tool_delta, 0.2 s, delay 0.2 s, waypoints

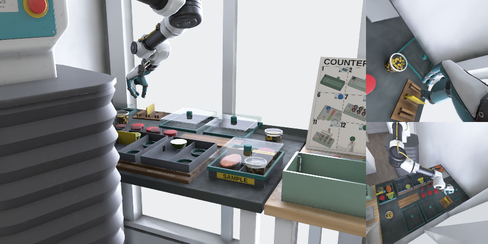R -173 337 1520, 9 94 34, -91 -7 42, 14, tips 15 32 124, 24 61 126, 7 62 125, -10 40 66, -22 39 60. Base. Camera 439, -1 28 96, 100 2 0

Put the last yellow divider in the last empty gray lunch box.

R467486511493501483501t500499499r500500500l500500499 B500500500
